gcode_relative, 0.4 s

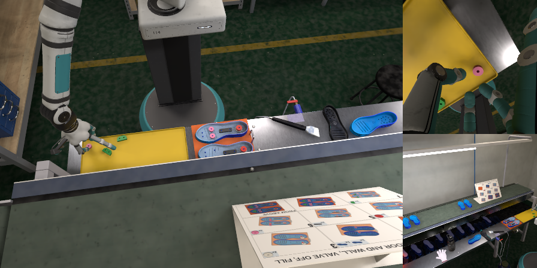R 471 -392 64, 0 0 -100, -100 5 0, 31, tips 0 -23 146, 110 -36 132, 14 19 147, -14 19 147, -112 -37 129. Base. Camera 962 6 1035, -43 6 -90, 14 99 0

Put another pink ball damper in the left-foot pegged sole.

G91 G1 X-9.3 Y-10.5 Z-38.0 A0.0 B0.0 C0.0 S30.5
